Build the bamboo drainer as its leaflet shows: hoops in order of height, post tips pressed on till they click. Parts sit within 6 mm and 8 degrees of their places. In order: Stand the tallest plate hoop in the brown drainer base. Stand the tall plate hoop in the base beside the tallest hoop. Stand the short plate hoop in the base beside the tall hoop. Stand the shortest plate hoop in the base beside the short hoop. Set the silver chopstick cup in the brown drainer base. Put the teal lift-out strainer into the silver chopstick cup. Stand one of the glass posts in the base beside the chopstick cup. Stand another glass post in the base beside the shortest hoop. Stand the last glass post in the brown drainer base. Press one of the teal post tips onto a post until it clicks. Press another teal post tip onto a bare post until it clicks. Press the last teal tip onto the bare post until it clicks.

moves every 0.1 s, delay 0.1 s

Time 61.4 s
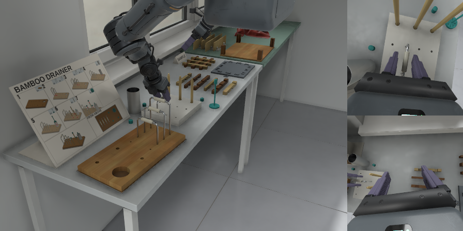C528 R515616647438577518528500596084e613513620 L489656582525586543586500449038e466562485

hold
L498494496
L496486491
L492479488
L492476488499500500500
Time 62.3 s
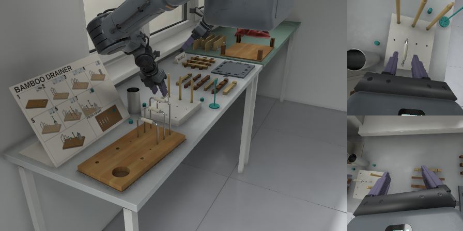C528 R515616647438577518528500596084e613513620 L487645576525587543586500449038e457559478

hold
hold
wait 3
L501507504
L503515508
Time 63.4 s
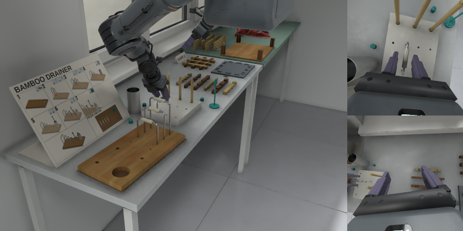C528 R515616647438577518528500596084e613513620 L489654581525587543586500449038e463561483

L502506503
L500502500
hold
L500500500500500500462
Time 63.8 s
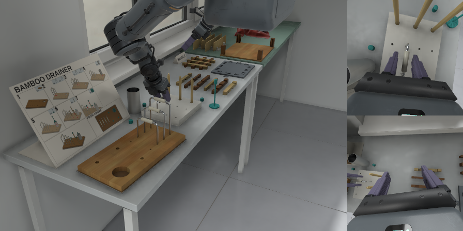C528 R515616647438577518528500596084e613513620 L489656582525587543586501449038e466562486

hold
hold
hold
hold
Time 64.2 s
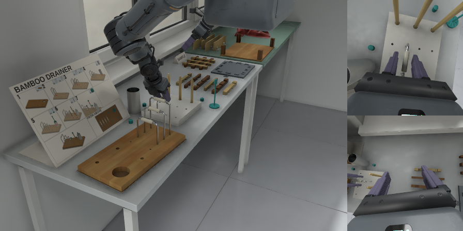C528 R515616647438577518528500596084e613513620 L489656582525587543586501449030e466562486

hold
hold
hold
hold
hold
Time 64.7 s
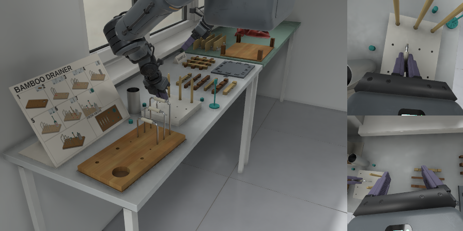C528 R514616647438577518528500596084e613513620 L489656582525587543586501449012e466562486

L500500500
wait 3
L500500500500500500526
hold
hold
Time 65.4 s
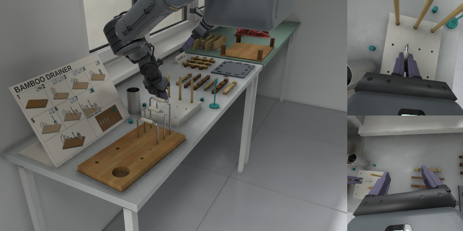C528 R515616647438577518528500596084e613513620 L489656582525587543586501449012e466562486

hold
hold
hold
hold
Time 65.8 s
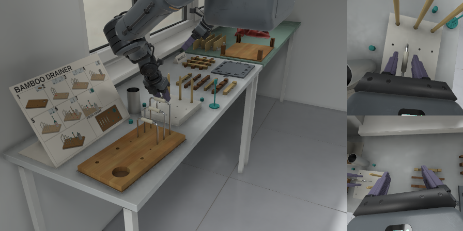C528 R515616647438577518528500596084e613513620 L489656582525587543586501449038e466562486

hold
L502505499
L503509499499500500462
L502506500
hold
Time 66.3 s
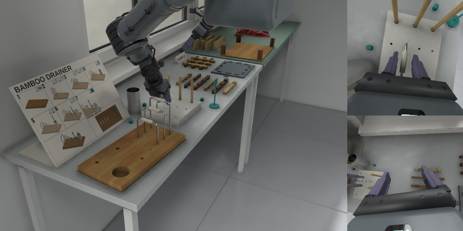C528 R515616647438577518528500596084e613513620 L490658582525587542586500449038e468562486

hold
hold
hold
hold
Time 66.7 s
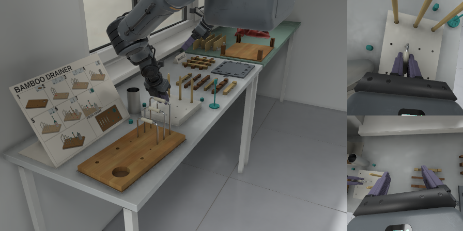C528 R515616647438577518528500596084e613513620 L490658582525587543586500449016e468562487

hold
L500489500
L500477500
L499470499
L497468496
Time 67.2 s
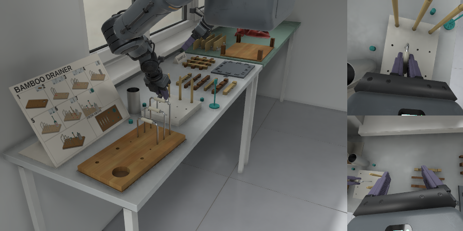C528 R515616647438577518528500596084e613513620 L490651582525587543586500449016e465561485

L490469487499495499500
L482473477499488499500
L476477469500485500500
L473478464500483500500
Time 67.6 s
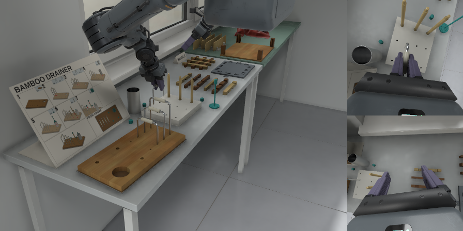C528 R515616647438577518528500596084e613513620 L484638575520587545592500460016e454557476

L473478462500482500500
L475478461500482500500
L479478460500482499500
L483478459500482499500
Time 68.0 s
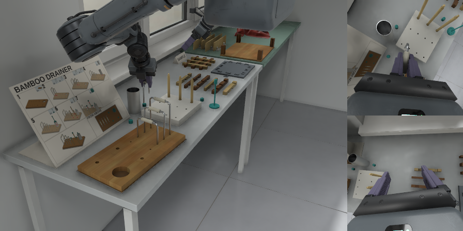C528 R515616647438577518528500596084e613513620 L473628557507587549599500487016e444556455

L488478457500481500500
L493479456499481500500
L497480455499482500500
L500481455499482500500
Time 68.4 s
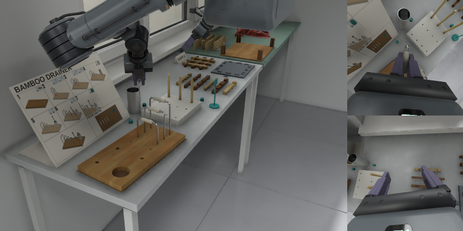C528 R515616647438577518528500596084e613513620 L468618538493587549599499516016e441554437

L502486457499482500500
L503494462500482500500
L502505468500481500500
L501516472499481500500
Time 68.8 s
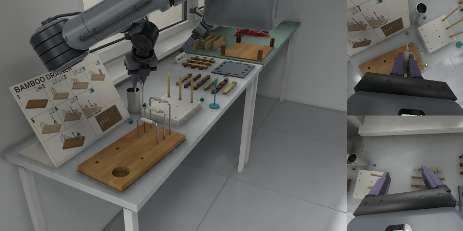C528 R515616647438577518528500596084e613513620 L469613520479587546590499543016e440552427

L500528479499482499500
L499537485499482499500
L499545489500482500500
L499549492500482500500
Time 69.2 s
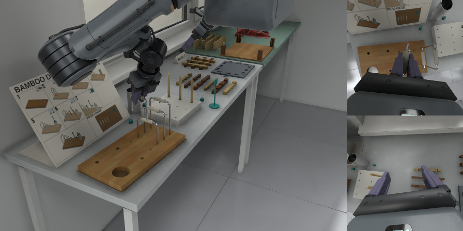C528 R515616647438577518528500596084e613513620 L469626511468587537575499566016e444558423

L497549493500483500500
L497544495500485500500
L498534497500492500500
L500523499501498500500
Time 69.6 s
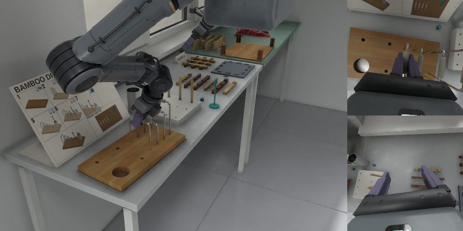C528 R515616647438577518528500596084e613513620 L468647508460588528556499583016e447563424

L499511500
L500503500500500500500
L501500500
hold
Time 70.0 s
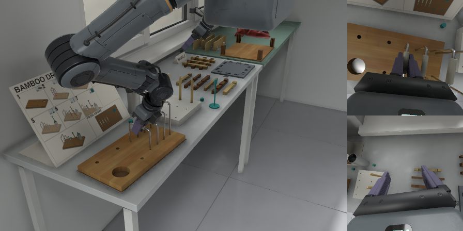C528 R515616647438577518528500596084e613513620 L468651508460587528556499583016e446561428

hold
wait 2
L500501500
L500503501
L500505501
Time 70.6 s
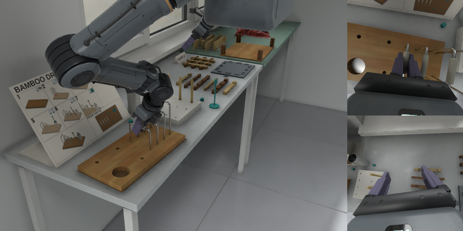C528 R515616647438577518528500596084e613513620 L468652508460587528556499583016e446561428

L500506501
L500505500
L500505500
L500506499
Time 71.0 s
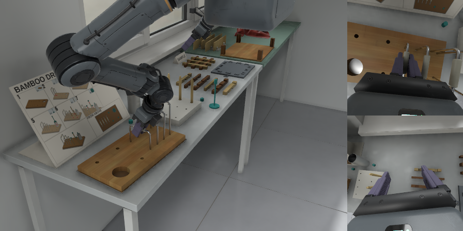C528 R515616647438577518528500596084e613513620 L468654508460587528556499583016e445561430

L500505500
L500505500e498497508
L500506500e498497508
L499504500500500501500e499500504
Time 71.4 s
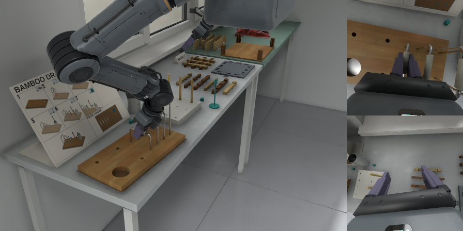C528 R515616647438577518528500596084e613513620 L468657508460587528556499583016e445560432

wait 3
L500501500500500500500
L500501500500500500510
L501500501500500500509
hold
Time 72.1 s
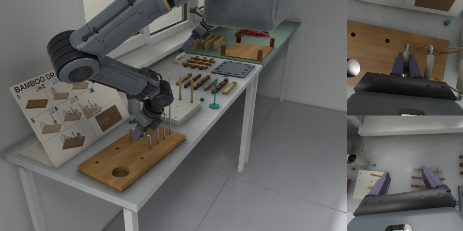C528 R515616647438577518528500596084e613513620 L468657508459587528556499583016e445560433

hold
hold
hold
hold
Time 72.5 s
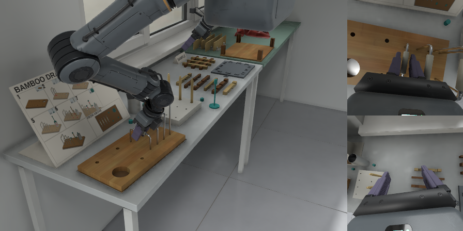C528 R515616647438577518528500596084e613513620 L468657509459587528556499583025e445561433

hold
hold
hold
R493503491500498500500 L505490497
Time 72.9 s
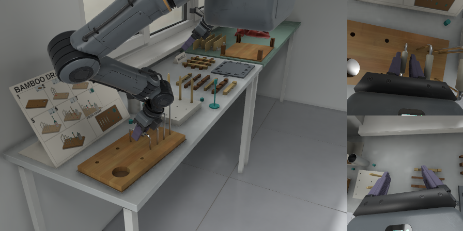C528 R515616647438577518528500596084e613513620 L468657509459587528556499583025e445561433

R484507480500495500500 L510479493
R476512469500492500500 L511471487
R471514463500491500500 L509465485
R468515460500491500500 L500462480500501501500
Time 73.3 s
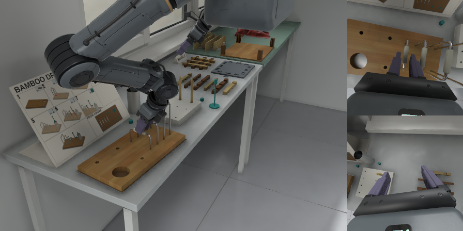C528 R507620637437577512519500598084e609516622 L472647505460587529556499583025e445561427

R468515459500490501500 L489462474501503501500
R467515458500489501500 L480466469501504502500
R467515459500490500500 L477472466501504502500e479439471
R472513465500491500500 L479482469501503501500e484441473
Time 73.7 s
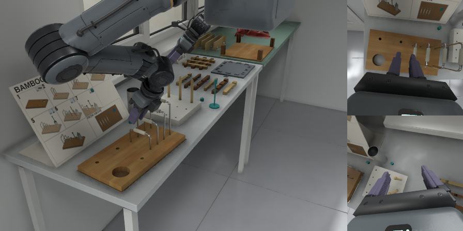C528 R492626618435576502503500600084e599525625 L467631493459586532560499580025e444552411

R478511471500493500500 L481491471501503501500e497458472
R481510474500493500500 L482495472501503501500e511475461
R476511468500492500500e472516501 L478496467502503501500e527484445
R470514462500491500500e466519500 L473497461502503502500e541485435
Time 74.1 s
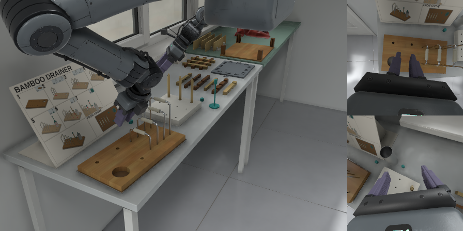C528 R482631605435576494491500600084e588533626 L459627479460585535563499577025e442532396

R467518464500491501500e464522497 L471497457502503502500e548484438
R470521469500492500500 L471498456502504502500e549480448
R476519480 L472498457501504502500e545477459
R483515491500499500500 L472498457501504502500
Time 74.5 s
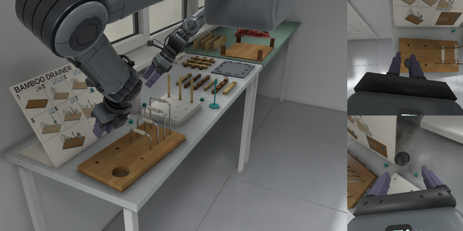C528 R468640589436576486479500598084e572543624 L446626460459582539567499574025e462525370

R492509498 L472499457501504501500
R498503500 L472498458502504501500
L472497457502503502500
L472498457501503502500
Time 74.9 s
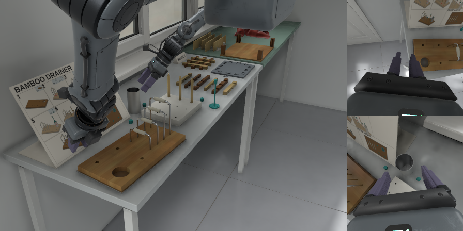C528 R465643588436576486479500598084e567546623 L434625440460581543572499569025e478515360

L472498457501504501500
L472498458501504501500
L472499457501503502500e509496496
L472502458501503502500e503501499
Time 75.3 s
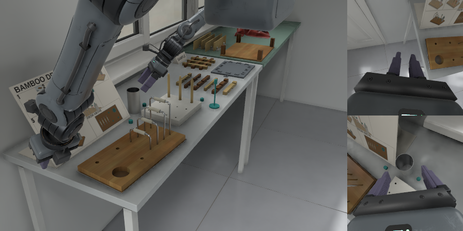C528 R465643588436576486479500598084e567546623 L422624421460579547576499565025e485510357

L474508461502504501500e495505501
L477514464501504501500
L482514473501503502500
L489512483
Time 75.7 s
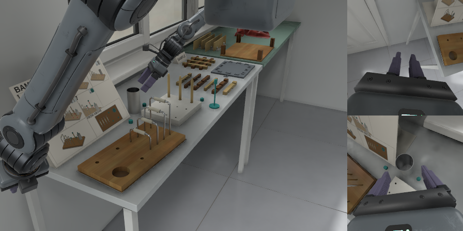C528 R465643588436576486479500598084e567546623 L411628404461577551579500561025e483512357

L494507491
hold
hold
hold
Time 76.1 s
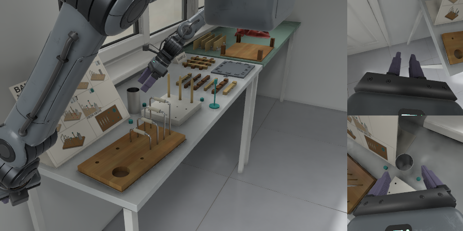C528 R465643588436576486479500598084e567546623 L409630401461577551580500560025e480514359

R494507499
R488514498
R483518496
R482521497 L500500500
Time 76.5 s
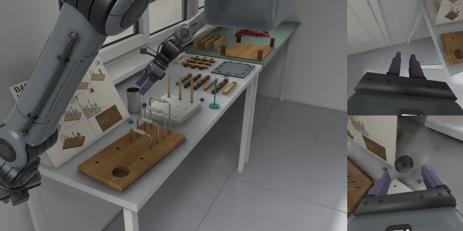C528 R462647588436576486479500598084e564549621 L409630401461577551580500560025e480514359

R482521497
R483520496
R486516497
R490512498
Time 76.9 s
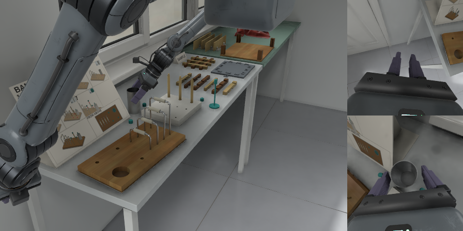C528 R454656586436576486479500598084e555555616 L409630401461577551580500560025e480514359

R495507500
R498502500
hold
R500500500500500500460
R500500500500500500460
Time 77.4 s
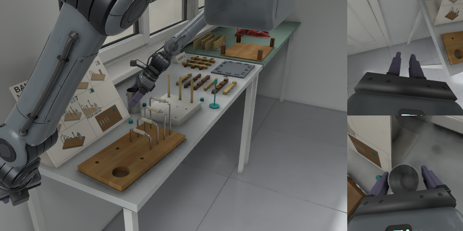C528 R452659585436576486479500598084e552558614 L409630401461577551580500560025e480514359

R501500500500500500460
hold
hold
R500500500500500500460
R500500500500500500490
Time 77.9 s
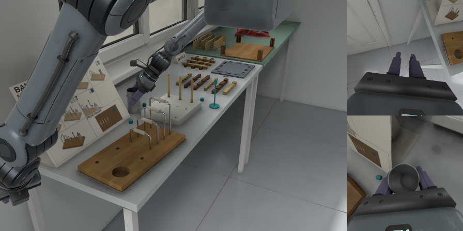C528 R452659585436576486479500598060e552558614 L409630401461577551580500560025e480514359

R500500500500500500490
R500500500500500500490
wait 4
R500489499
R500476497
R499464492500498500500
R499458484500497500500
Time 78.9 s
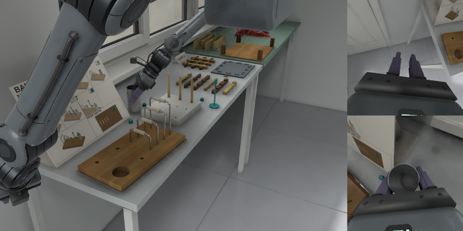C528 R452654585436576486479500598059e553555616 L409630401461577551580500560025e480514359

R499456477500496500500
R499457473500495500500
R496463467500495500500
R493472459499495500500
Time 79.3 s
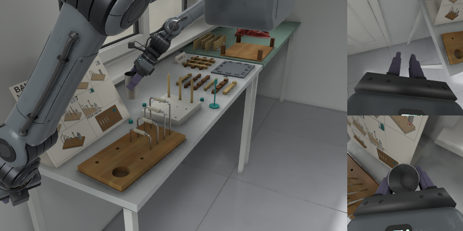C528 R452635576437576483473499596059e556548620 L409630401461577551580500560025e480514359

R490486452499495500500e477502493
R488498450500495500500
R488506450500495500500
R488509450500496500500
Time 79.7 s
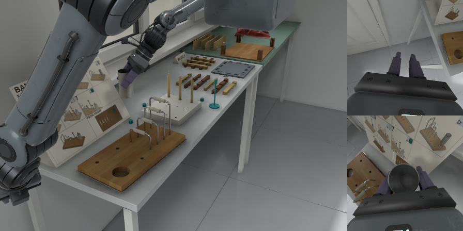C528 R448628555439576478466500594059e546549617 L409630401461577551580500560025e480514359

R489509451500496500500
R489509450500495500500
R491510450500495500500
R495510450500496500500
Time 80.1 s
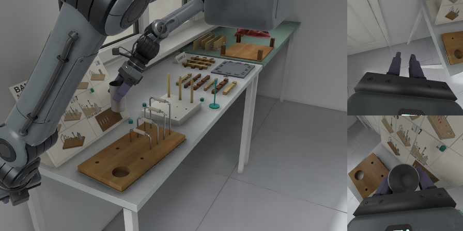C528 R443632533441576473459500591059e534556607 L409630401461577551580500560025e480514359

R500510450500496500500
R502510450500496501500
R505509450500496501500
R509509450500495500500
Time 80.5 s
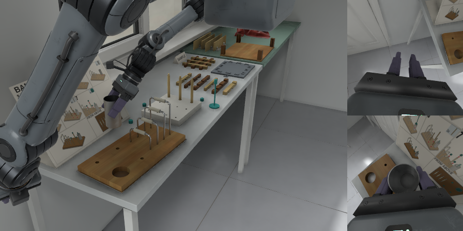C528 R443637511442576470453500588059e525563594 L409630401461577551580500560025e480514359

R512509450500495500500
R513510451500496500500
R513510451500496500500
R513510452499496500500
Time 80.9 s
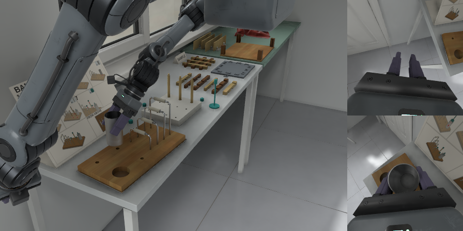C528 R448641488444576466447499585059e519568581 L409630401461577551580500560025e480514359

R512510455500496500500
R511512460500496500500
R507515474
R504516489
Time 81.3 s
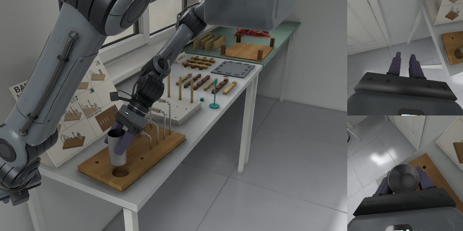C528 R453646468446576462442500581059e516573566 L409630401461577551580500560025e480514359

R501510498
hold
hold
hold
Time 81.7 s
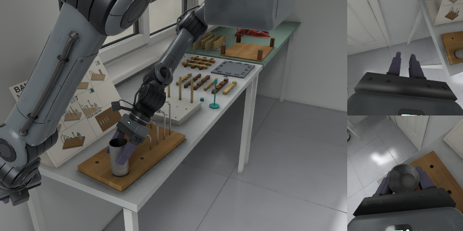C528 R454651465447575462442500581059e517574562 L409630401461577551580500560025e480514359

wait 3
R500501501
R500503501
R500504501
R500504500
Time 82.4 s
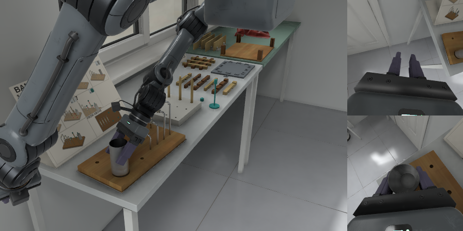C528 R454652466447575462442500581059e517574562 L409630401461577551580500560025e480514359

R500505500
R500505500
R500505501
R500504500
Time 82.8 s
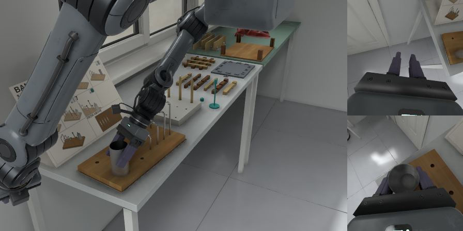C528 R454654465447576462442500581059e517575562 L409630401461577551580500560025e480514359

R500504500
R500505500
R500505500
R500504500
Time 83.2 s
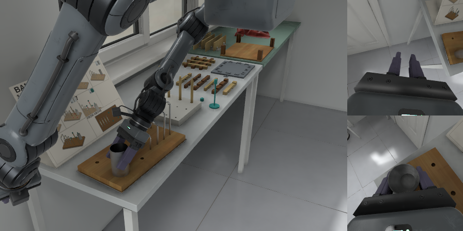C528 R454656466447576462442500581059e517575561 L409630401461577551580500560025e480514359

R500503500
hold
hold
R501501500501500499514
hold
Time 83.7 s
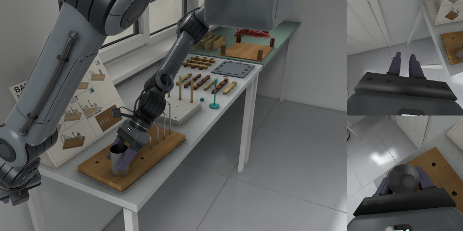C528 R454657465447575462442500581059e517575560 L409630401461577551580500560025e480514359

hold
R500500500
hold
hold
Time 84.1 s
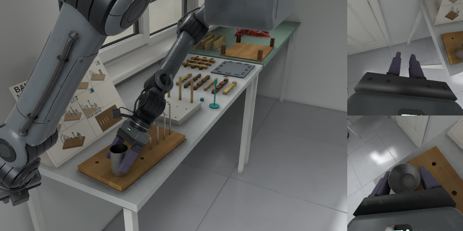C528 R454657465447576462442500581073e517575560 L409630401461577551580500560025e480514359

hold
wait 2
R506491505
R513482509
R518475514
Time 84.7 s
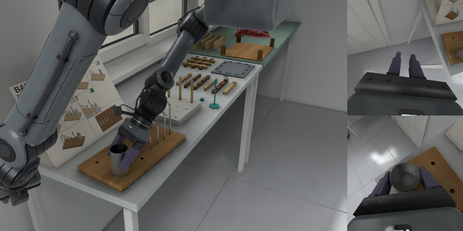C528 R456654467447576462442500581073e517575562 L409630400461577551580500560025e480514359

R521471515500499500471
R525472517
R528476519500501500500
R533483523500503500500
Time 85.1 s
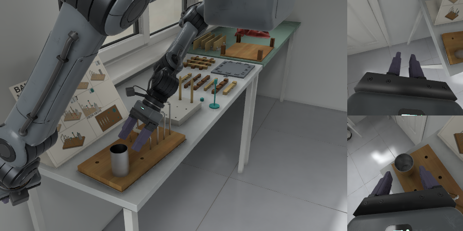C528 R466642474447576462441500581073e520572575 L409630401461577551580500560025e480514359

R537488527500505500500
R540493531500506500500
R540497533500507499500
R538498535500507499500
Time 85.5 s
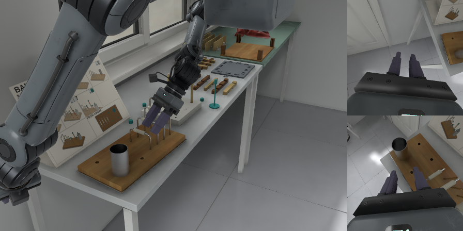C528 R483637487445576466448500585044e527569589 L409630401461577551580500560025e480514359

R536498538500506500500e517487526
R533497541501506500500e531494527
R530497542501507500500e549502526
R530497542500507500500e562503525
